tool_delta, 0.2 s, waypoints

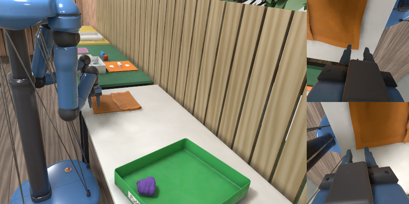R -326 715 1411, 1 100 8, 93 -4 38, 40. L -416 714 1626, 4 100 3, -92 5 -38, 40. Base. Camera 1557, 3 43 90, 100 -7 0

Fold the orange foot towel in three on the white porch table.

R504500510501498505500 L497498509499500494500 B500500500
